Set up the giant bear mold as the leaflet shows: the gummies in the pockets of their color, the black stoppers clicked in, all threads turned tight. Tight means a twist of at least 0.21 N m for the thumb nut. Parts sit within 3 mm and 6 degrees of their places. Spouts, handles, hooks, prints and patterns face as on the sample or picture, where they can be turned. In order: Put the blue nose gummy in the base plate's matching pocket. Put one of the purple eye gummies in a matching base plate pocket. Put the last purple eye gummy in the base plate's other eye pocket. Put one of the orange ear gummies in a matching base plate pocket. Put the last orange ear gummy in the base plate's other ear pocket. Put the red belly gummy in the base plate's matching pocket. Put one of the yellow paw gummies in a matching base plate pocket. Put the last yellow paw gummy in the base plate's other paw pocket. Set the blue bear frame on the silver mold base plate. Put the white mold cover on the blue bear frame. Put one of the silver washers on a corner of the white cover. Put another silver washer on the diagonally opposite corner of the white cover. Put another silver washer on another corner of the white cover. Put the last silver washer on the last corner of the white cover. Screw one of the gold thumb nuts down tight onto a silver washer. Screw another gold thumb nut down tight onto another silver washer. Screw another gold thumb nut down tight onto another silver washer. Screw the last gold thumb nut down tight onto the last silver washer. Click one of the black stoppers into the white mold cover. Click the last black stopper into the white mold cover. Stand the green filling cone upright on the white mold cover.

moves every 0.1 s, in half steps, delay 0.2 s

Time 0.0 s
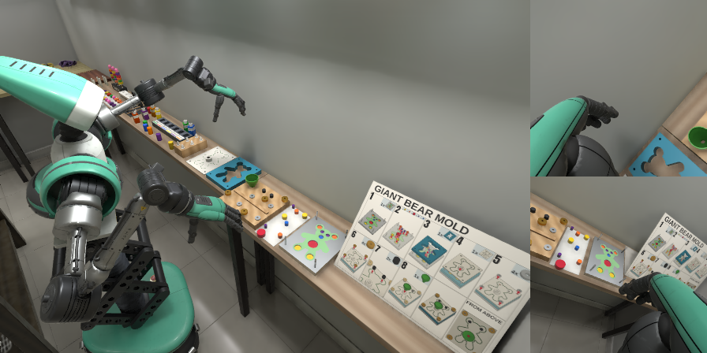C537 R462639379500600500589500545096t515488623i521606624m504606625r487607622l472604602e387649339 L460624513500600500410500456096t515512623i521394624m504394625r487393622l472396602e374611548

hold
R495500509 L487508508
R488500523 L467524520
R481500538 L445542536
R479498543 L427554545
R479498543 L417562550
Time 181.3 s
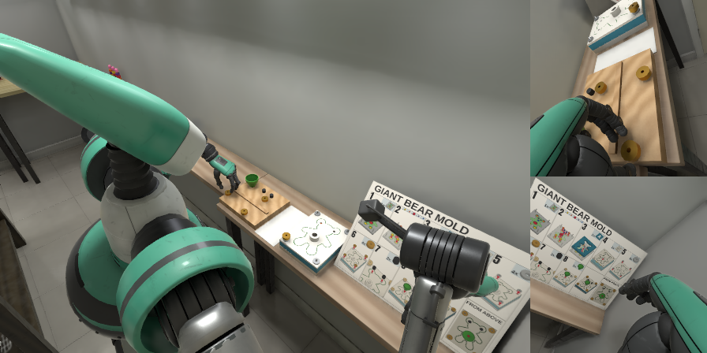C537 R561611315500600500583500555096t515488623i521606624m504606625r487607622l472604602e512626254 L454688482500600500407500537034t515477625i524429625m507429625r490460566l478460559e365606459

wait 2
L501498499
hold
L501500499
hold
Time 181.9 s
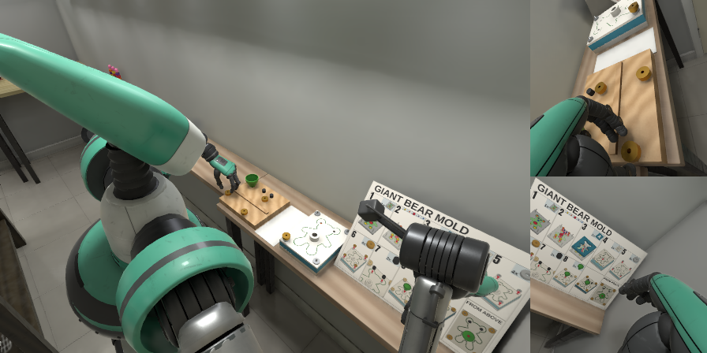C537 R561611315500600500583500555096t515488623i521606624m504606625r487607622l472604602e512626254 L454688482500600500407500537034t515477625i524429625m507429625r490460566l478460559e365606459

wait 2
L500508500
L500518500
L500526500
L500524500
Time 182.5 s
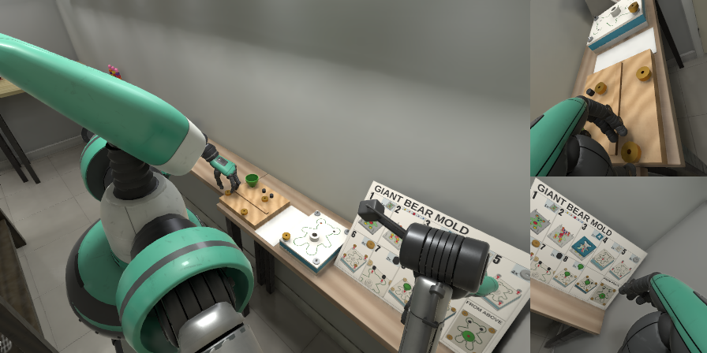C537 R561611315500600500583500555096t515488623i521606624m504606625r487607622l472604602e512626254 L455689482500600500407500536034t515477625i524429625m507429625r490460566l478460559e365606460

L500516500
hold
hold
Lt500495500i500502500m500503500
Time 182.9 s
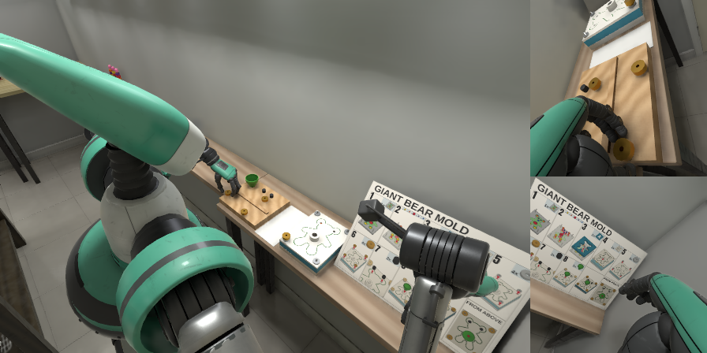C537 R561611315500600500583500555096t515488623i521606624m504606625r487607622l472604602e512626254 L455693482500600500407500537034t515477625i524429625m507429625r490460566l478460559e367606461

Lt500493500i500505500m500505500
Lm500505500
Lt500494500i500505500m500505500
Lt500495500i500505500m500505500
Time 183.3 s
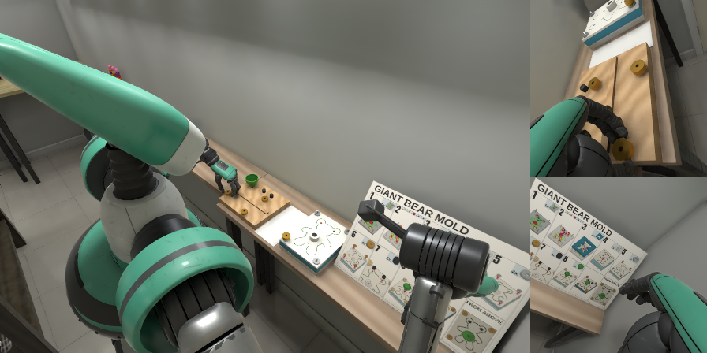C537 R561611315500600500583500555096t515488623i521606624m504606625r487607622l472604602e512626254 L455693482500600500407500537023t515472625i524433625m507433626r490460566l478460559e367606461

Lt500498499i499500500m500501500
Lt501494498i499501499m500502499r500500499
Lt501489497i499503499m500504498r500500497l500500498
L500496500t501487496i499506498m499506497l501500497
L503472497499494499500r500500497
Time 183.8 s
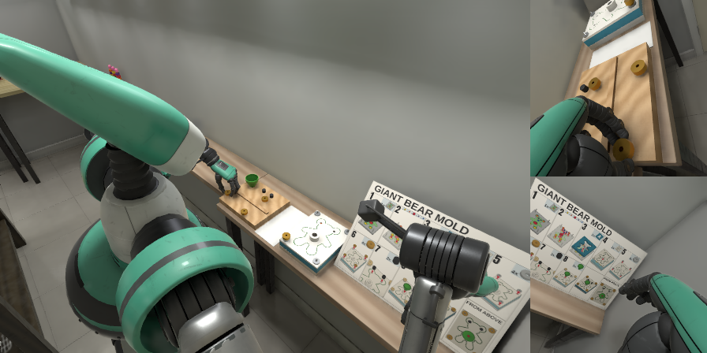C537 R561611315500600500583500555096t515488623i521606624m504606625r487607622l472604602e512626254 L455693482500600500407500537022t515471625i523433625m507434626r490460566l478460559e367606461

L506448492499486499500r500500497l501499498
L517436480500474500500m500506498l501500498
L529442466501466501500r500500497l500500498
L542456451500462500500
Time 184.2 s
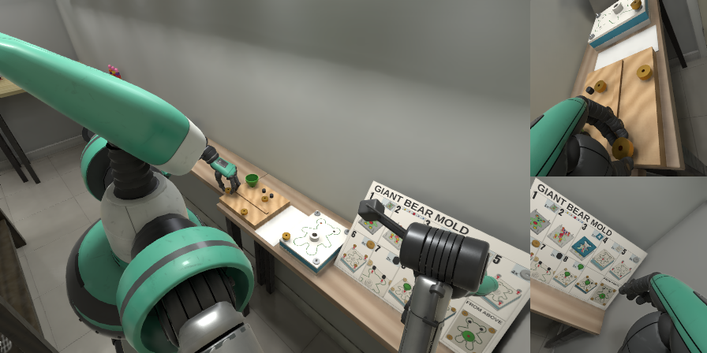C537 R561611315500600500583500555096t515488623i521606624m504606625r487607622l472604602e512626254 L456685480500600500404501528020t515469624i523434625m506435625r490460561l479460556e363606457

L550472442499460501500t500489497r500499497l500500498
L558484433499460501500
L562492429500460500500r500499497l500499498
L565496426499460499500
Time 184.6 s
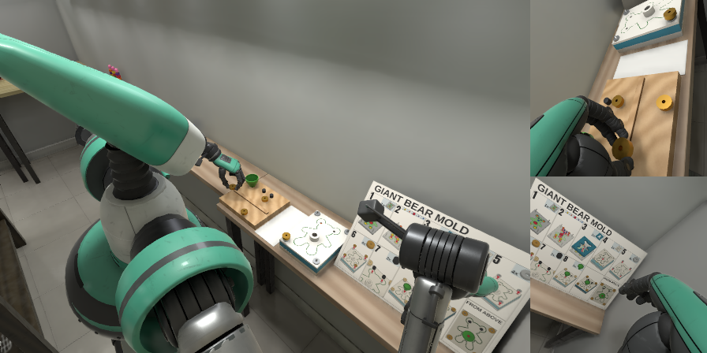C537 R561611315500600500583500555096t515488623i521606624m504606625r487607622l472604602e512626254 L464679470500600500400500505020t515469624i523434625m506435625r490459559l479460554e363605457

L565498426499460499500
L567498425500458497500r500499499l500499499
L567498425501458499500
L568498426501458499500
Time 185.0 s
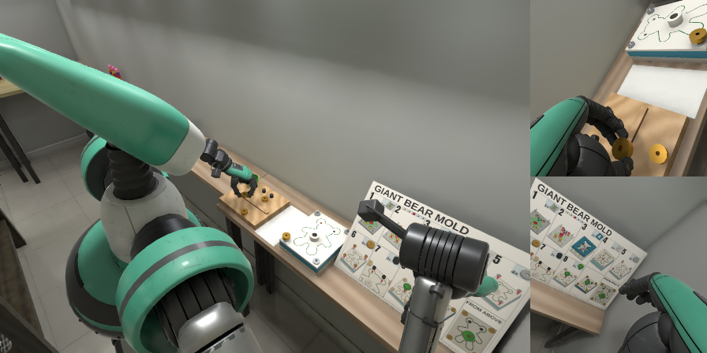C537 R561611315500600500583500555096t515488623i521606624m504606625r487607622l472604602e512626254 L477678455500600499403499478020t515469624i523434625m506435625r490459557l478459552e375604466

L567498427500460500500
L567498425499460499500e654502523
L567500425499460499500e661506507
L567500425500460500500e662512490
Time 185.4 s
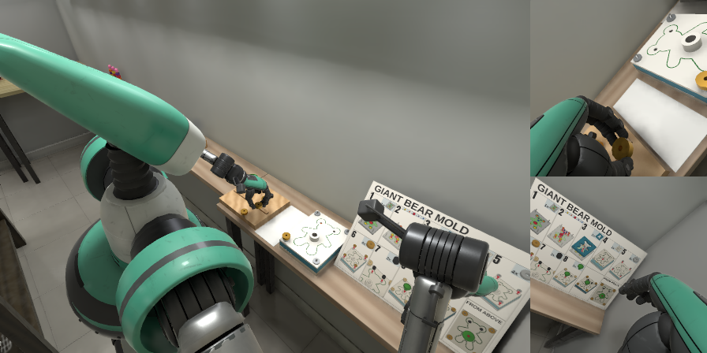C537 R561611315500600500583500555096t515488623i521606624m504606625r487607622l472604602e512626254 L490678440500600499413499451020t515469624i523434625m506435625r490458556l478458551e403604474

L564500424500460500500e655520472
L564498424500460500500e646524456
L567498425500460500500e635524444
L565500423500460500500
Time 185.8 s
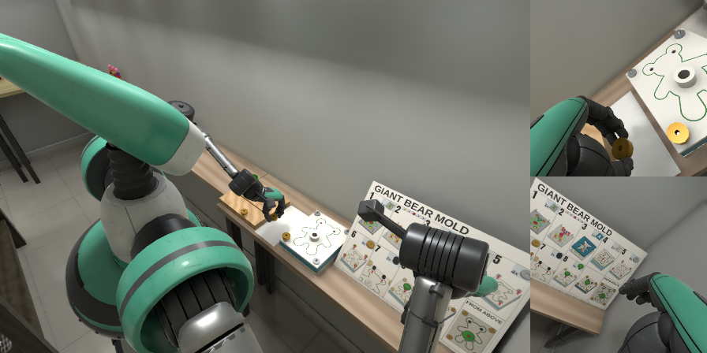C537 R561611315500600500583500555096t515488623i521606624m504606625r487607622l472604602e512626254 L503678425500600499430499429020t515469624i523434625m506435625r490458556l478458551e434608469

L564500422500460500500
L565498423500462500500
L565498423501462499500e590526406
L564500424501462499500e581520401
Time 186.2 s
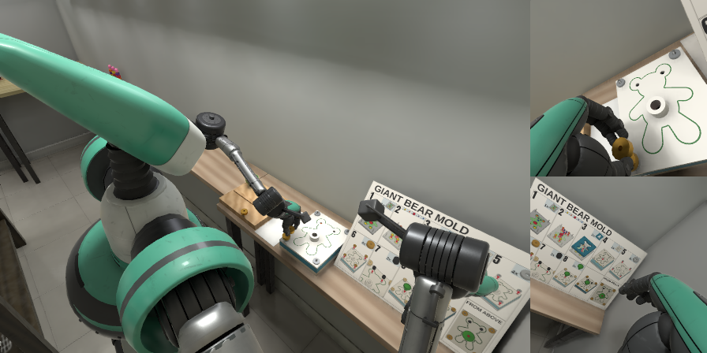C537 R561611315500600500583500555096t515488623i521606624m504606625r487607622l472604602e512626254 L518678408500600499455499411020t515469624i523434625m506435625r490458556l478458551e458614454

L559504428499462499500e568520399
L547518445499466499500
L533528462500472497500
L517524483501482499500
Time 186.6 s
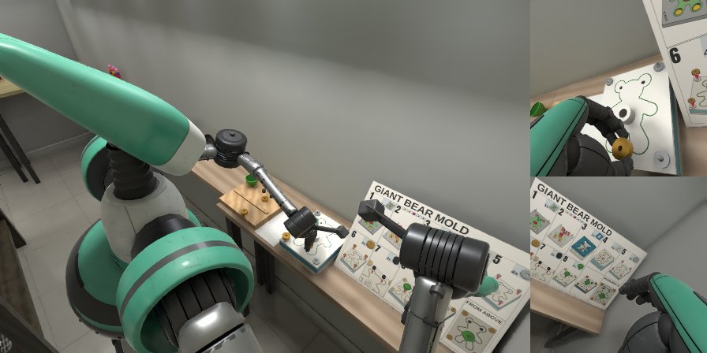C537 R561611315500600500583500555096t515488623i521606624m504606625r487607622l472604602e512626254 L530680394500600499480499402020t515469624i523434625m506435625r490458556l478458551e471619434

hold
hold
hold
Lt499489497r499499499
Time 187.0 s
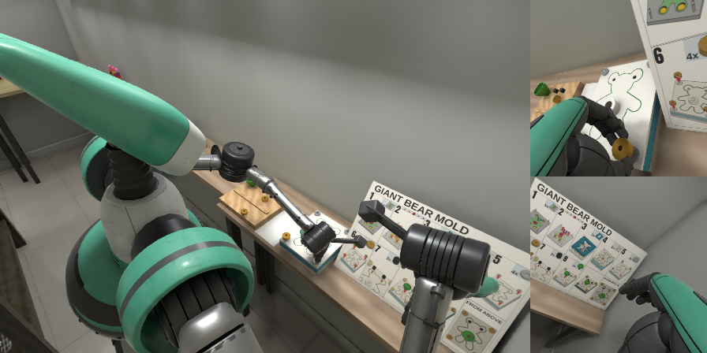C537 R561611315500600500583500555096t515488623i521606624m504606625r487607622l472604602e512626254 L532683391500600500488500401020t515469624i523434625m506435625r490458556l478458551e473621429

hold
hold
L499502499
L500506497
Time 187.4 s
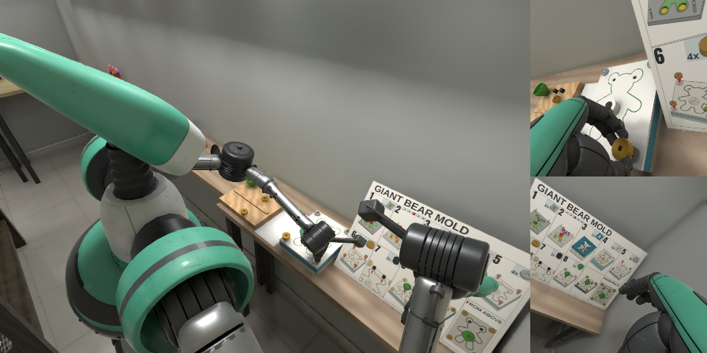C537 R561611315500600500583500555096t515488623i521606624m504606625r487607622l472604602e512626254 L532683391501600500488500401020t513469624i523434625m506434625r490457556l478458551e473621429

L500510497499500501500
L500510500
L500512500t502489498
L499512501
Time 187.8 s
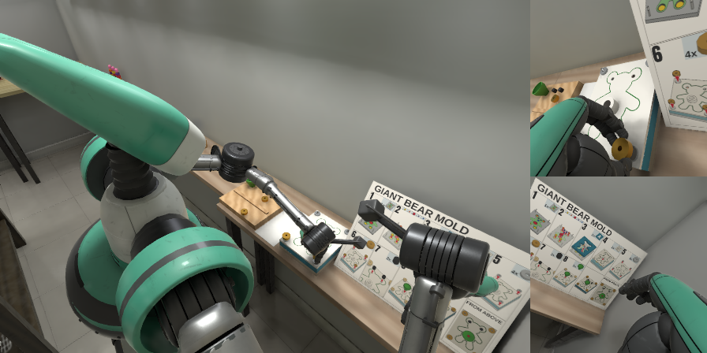C537 R561611315500600500583500555096t515488623i521606624m504606625r487607622l472604602e512626254 L532684391500600499488499401020t513469624i523434625m506434625r490457556l478458551e473622429

Le496512498
L500502500
hold
hold
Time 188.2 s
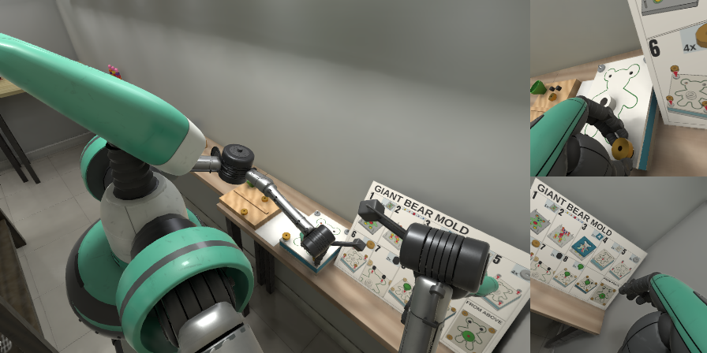C537 R561611315500600500583500555096t515488623i521606624m504606625r487607622l472604602e512626254 L532686391500600499488499401020t513469625i523434625m506434625r490457556l478458551e473624428

L499500499500516500500
L499500499500536500500
L500500500500568500500
L500500500500596500500e472464573
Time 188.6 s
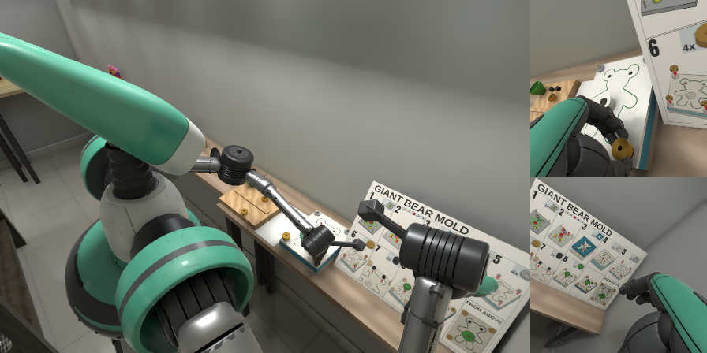C537 R561611315500600500583500555096t515488623i521606624m504606625r487607622l472604602e512626254 L532686391500600499481499402020t514469625i523434625m506434625r490457556l478458551e472623431

L499500501499612499500
L499500501500616500500e453456582
L499500501500616500500
L499500501500616500500e447456566
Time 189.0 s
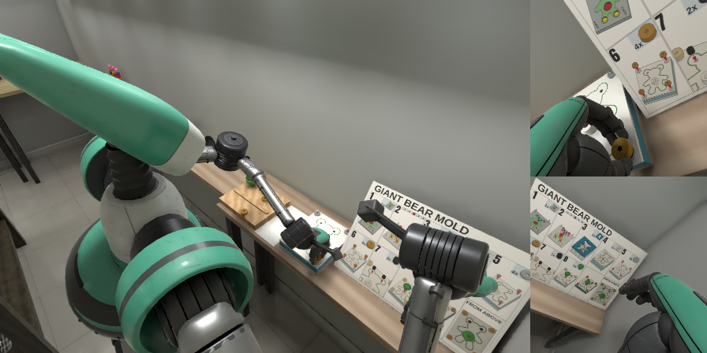C537 R561611315500600500583500555096t515488623i521606624m504606625r487607622l472604602e512626254 L532686391500600499425499434020t514469625i523434625m506434625r490457556l478458551e465615446

L499502501499616501500
L499502501499612501500e468446536
L500502500497590500500
L500500500497568500500e504444499
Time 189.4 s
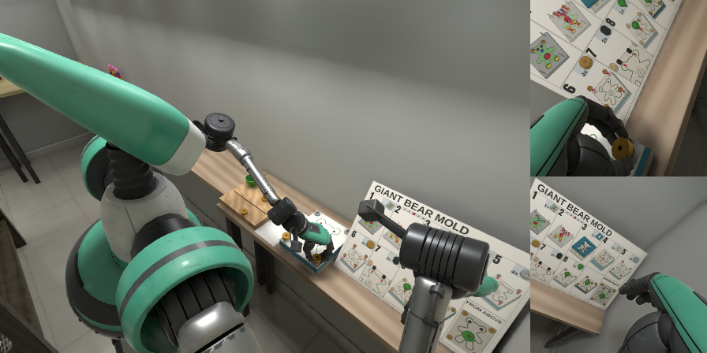C537 R561611315500600500583500555096t515488623i521606624m504606625r487607622l472604602e512626254 L531686391499600501402499519020t514469625i523434625m506434625r490457556l478458551e456606457

L500500500499556501500
L501502501500552500500
L501500501500552500500
L501500501500554500500e490554509
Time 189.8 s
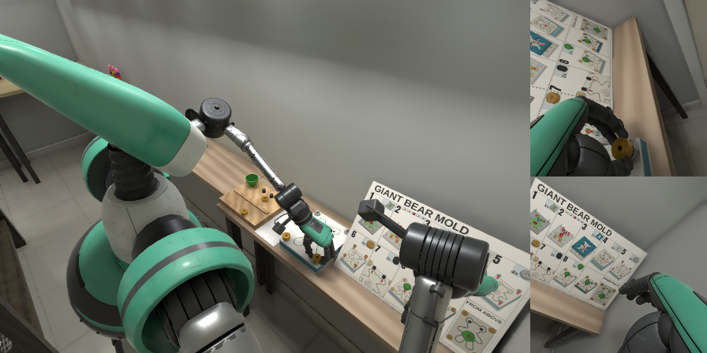C537 R561611315500600500583500555096t515488623i521606624m504606625r487607622l472604602e512626254 L531686392499600500419499559020t514469625i523435625m506434625r490457556l478458551e457596456

L501502501500554500500e484588512
L500502503499556501500e484592503
L501502501500566500500e498590486
L501502501500590500500
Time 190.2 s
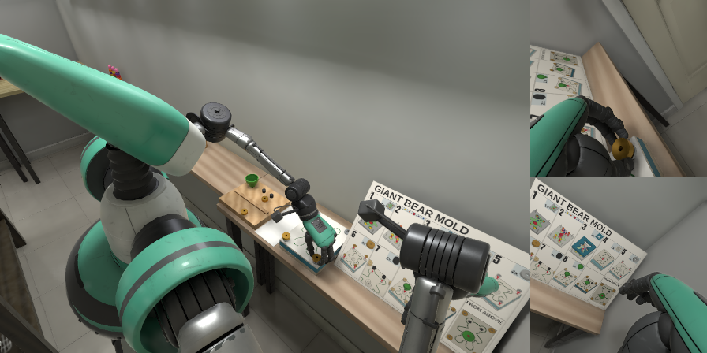C537 R561611315500600500583500555096t515488623i521606624m504606625r487607622l472604602e512626254 L532686392500600500446500584020t515470625i523435625m506435625r490457556l478458551e455610457

L501502501500608500500
L501502501500616500500
L501502499500614500500e576502402
L501500499500608500500
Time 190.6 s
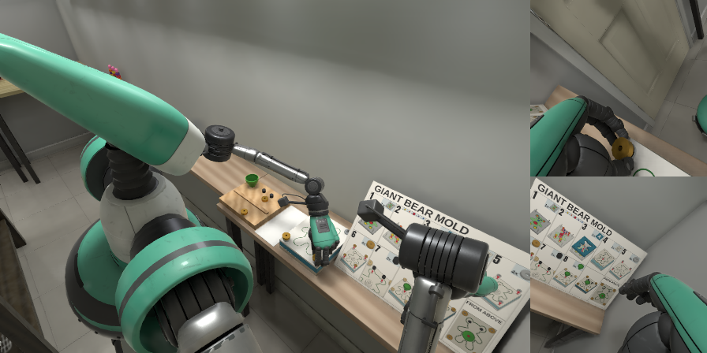C537 R561611315500600500583500555096t515488623i521606624m504606625r487607622l472604602e512626254 L532686392500600500501500600020t515469625i523434625m506435625r490457556l478458551e463620446

L501500499500584500500
L500500500503546500500t499489496
L500500500
hold
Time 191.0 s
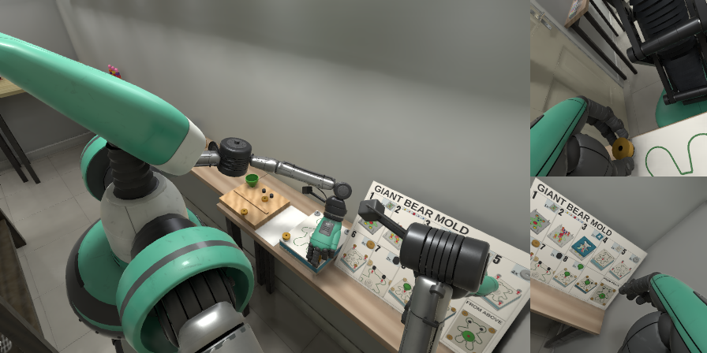C537 R561611315500600500583500555096t515488623i521606624m504606625r487607622l472604602e512626254 L532686392500600498562501579020t515470625i523435625m506435625r490457556l478458551e473620430

hold
L500498500500504500500t499491498i500504500m500504499
L500498497500506500500t500497500i500502500m500502500
L500498497500502500500t500501500i500499500m500499500
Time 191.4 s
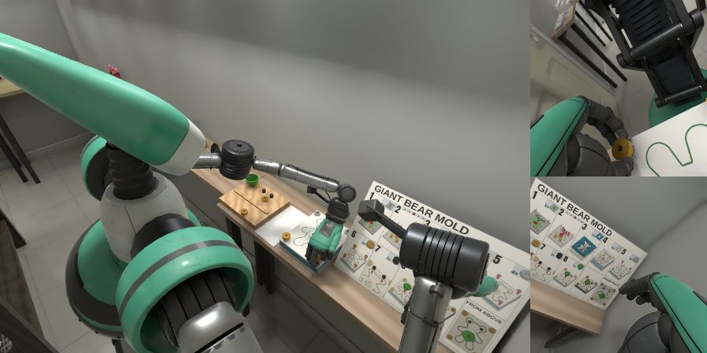C537 R561611315500600500583500555096t515488623i521606624m504606625r487607622l472604602e512626254 L532686392500600500564500577020t515470624i523435625m506435625r490457556l478458551e474619429

L499498499501488499500t500501500
L500500500501450499500t500501500i500497500m500497500e471500558
L500500500500412500500t500501500i500497500m500497500
L498500504500388500500i500498500m500498500e429502606
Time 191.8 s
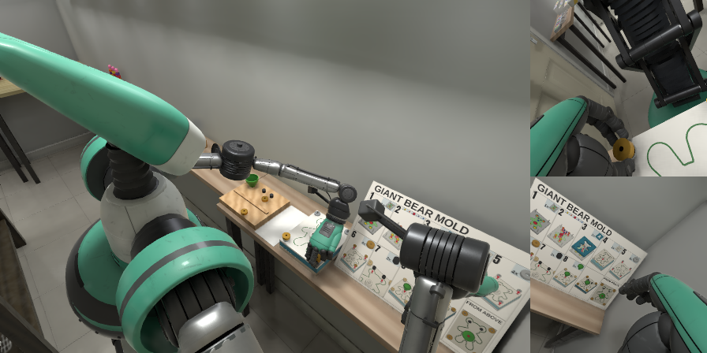C537 R561611315500600500583500555096t515488623i521606624m504606625r487607622l472604602e512626254 L532686391501600500555499584024t515473625i524433625m506434625r490457556l478458551e472619433

L497498503499384499500i500501500
L496498501499386499500t500500499e430480584
L499498499499392499500t500502499r500502502l500501502e445458565
L500498500499404499500i499500500r500502504l501502503e469438544
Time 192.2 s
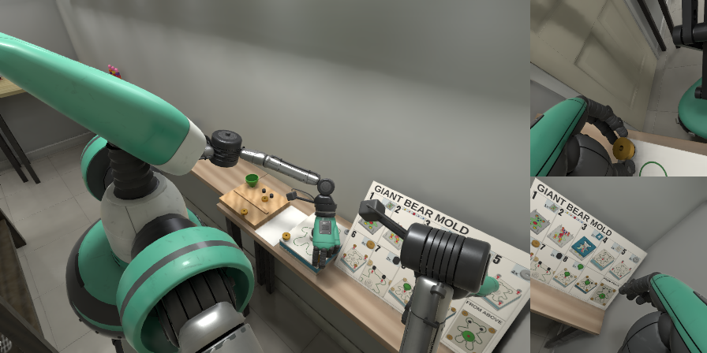C537 R561611315500600500583500555096t515488623i521606624m504606625r487607622l472604602e512626254 L532686392500600501491499600026t515473625i524432625m506432625r490457556l478458551e458618452

L501498499499420499500t500502500i500499500r500501503
L499500499499430499500r500501506l501502503e491458514
L496500498497432500500l501502503e490486509
L496500498497428500500m501499500
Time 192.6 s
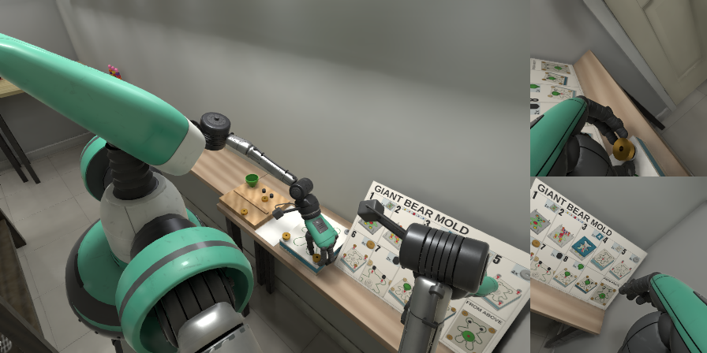C537 R561611315500600500583500555096t515488623i521606624m504606625r487607622l472604602e512626254 L532686392500600501429499571028t515475624i523432625m506432625r490459560l479460554e454607458

L500500500500426500500r500500502l500500502
L503498500501422499500r500500502
L503498500501406499500r500500502l500500501
L501500499500392500500r500500502l501500501e530548465
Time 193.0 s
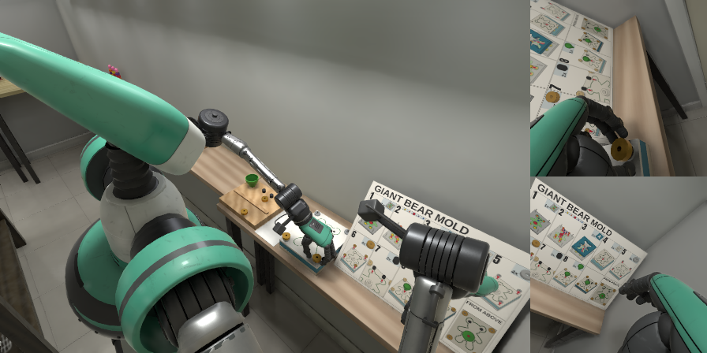C537 R561611315500600500583500555096t515488623i521606624m504606625r487607622l472604602e512626254 L531686391499600499406499534029t515476624i524432625m506431625r490460564l479462557e453611458

L501500499500384500500i500499500l501500501
L501500499501382499500e556540431
L501498499503382500500l500499501
L500498500503382500500
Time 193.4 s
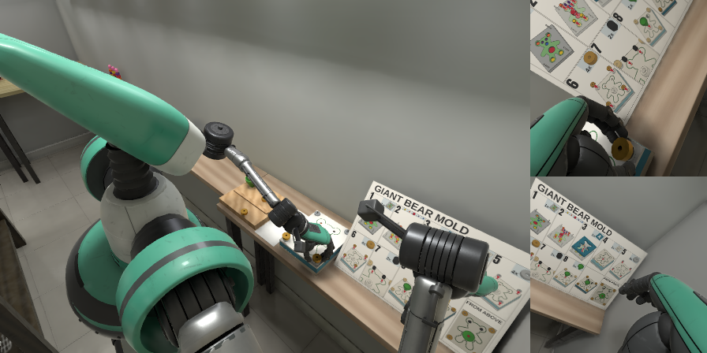C537 R561611315500600500583500555096t515488623i521606624m504606625r487607622l472604602e512626254 L532686391500600498412499453029t515476624i524431625m507431625r490460566l479462559e460621449

L499500499501382501500e545540406
L499500499501396501500t500496500i500503500m500504500
L499500499501438501500t500495500i500504500m500505500
L497502500500476503500i500504500m500505500
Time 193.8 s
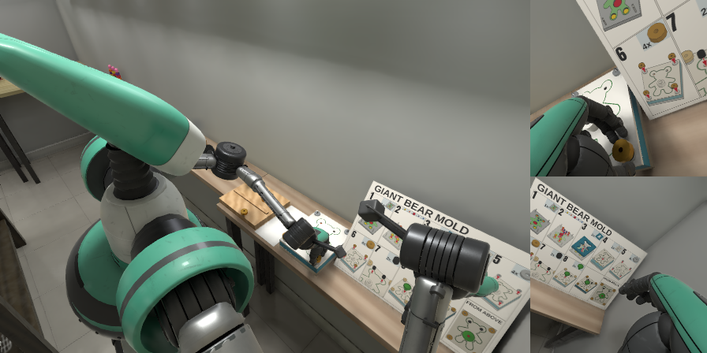C537 R561611315500600500583500555096t515488623i521606624m504606625r487607622l472604602e512626254 L532686391501600499464499407029t515475624i524431625m507431625r490460566l479461559e469628432

L499500501500492503500t500499500i500499500m500501500
L499500501501506501500t500496499i500501500m500502499r500500499l500500499
L500500500500548500500t501491498i499503499m499504498r500500497l501500497
L499500501500590500500t501490497m499505498e473468575
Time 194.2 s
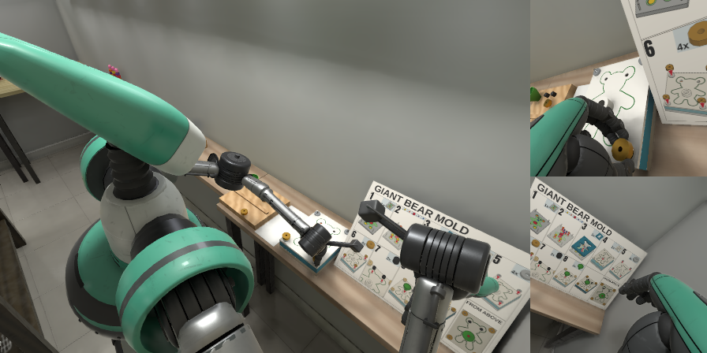C537 R561611315500600500583500555096t515488623i521606624m504606625r487607622l472604602e512626254 L532686391500600499483499402023t515473624i524434625m507434626r490460566l479461559e470629429

L497498503500612500500t500489497i499505499m500506498r500500497
L498500504500616500500r500500497l501500498e454454589
L500500503500618500500l500500498
L500500503500618500500i500504499r500500497l500500498
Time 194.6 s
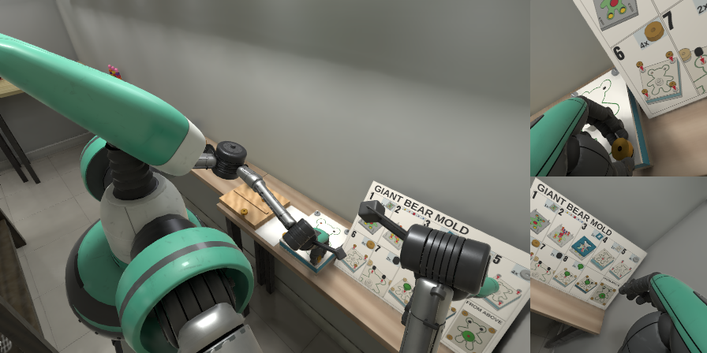C537 R561611315500600500583500555096t515488623i521606624m504606625r487607622l472604602e512626254 L532686391500600499423499437020t516471624i523435625m506435625r490460562l479461556e463622445

L500500503499616501500t498490497r500500497l500500498e448456562
L500500503499612501500
L500500500497598500500r500499497l500499498e481446527
L500498500497584500500e499442511
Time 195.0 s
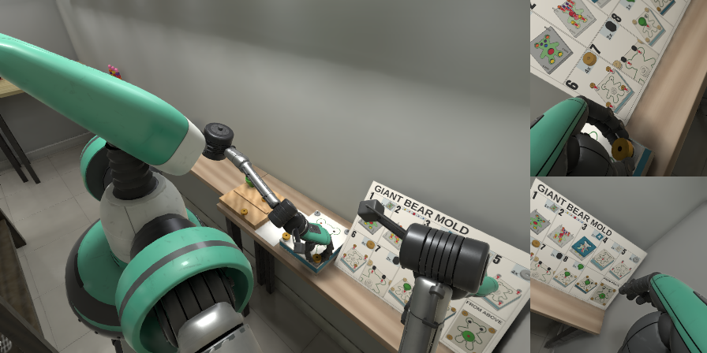C537 R561611315500600500583500555096t515488623i521606624m504606625r487607622l472604602e512626254 L532686391499600500400499502020t516471624i524435625m507435625r490460559l479461554e454614457

L501498501497574500500
L503498503499570499500r500499499l500499499
L504498502499566499500
L504498502500564500500e500544494
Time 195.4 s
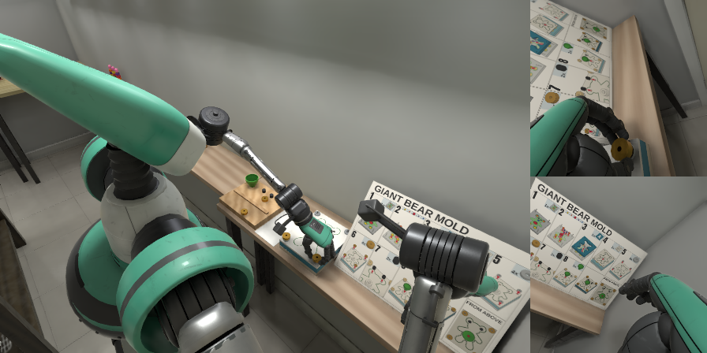C537 R561611315500600500583500555096t515488623i521606624m504606625r487607622l472604602e512626254 L531686391499600500421500562020t515471624i524436625m507435625r490459557l478460552e454605458

L503498500500572500500r500499499l500499499e499580487
L503498500500586500500e510590469
L503498500500600500500
L503498500499608501500
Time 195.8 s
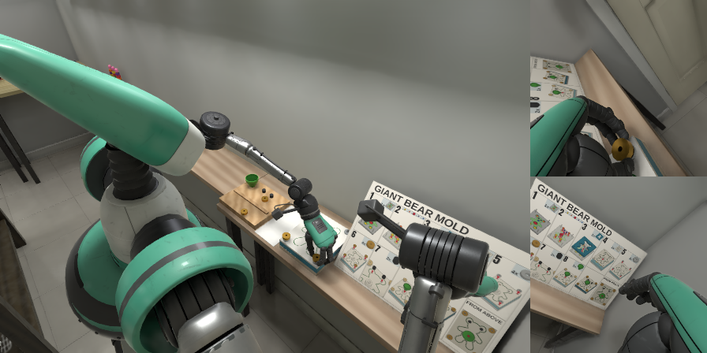C537 R561611315500600500583500555096t515488623i521606624m504606625r487607622l472604602e512626254 L532686392500600500461500592020t516471624i524436625m507435625r490458556l478458551e455617455

L501498499499612501500
L501498499500606500500
L500498497500588500500e560488417
L500498497501550501500
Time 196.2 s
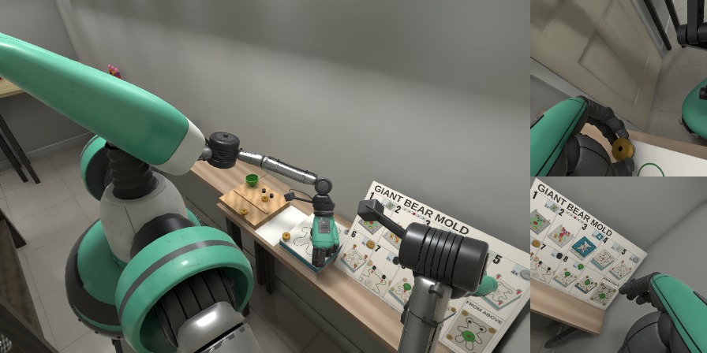C537 R561611315500600500583500555096t515488623i521606624m504606625r487607622l472604602e512626254 L532686392501600499534500594020t516471624i524435625m507435625r490458556l478458551e467622440

hold
L500498497501504501500
hold
L500498497
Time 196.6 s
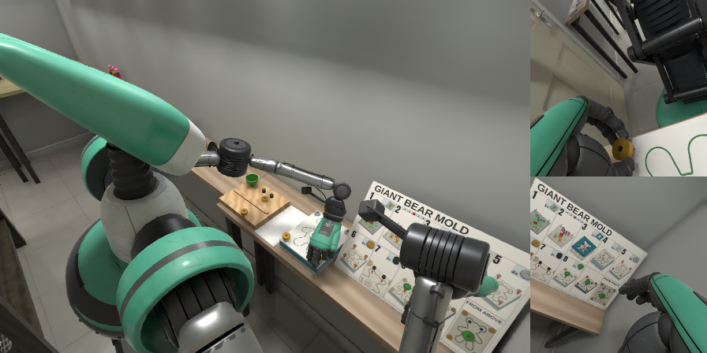C537 R561611315500600500583500555096t515488623i521606624m504606625r487607622l472604602e512626254 L532686392501600499553500585020t516471624i524435625m507435625r490458556l478458551e471620434

Lt498491498m500504499r499499500
L500498497501502501500t499496499i500502499m500502499
L500498497500504500500t500501500i500499500m500499500r500501500
L500498497500474500500r501501500
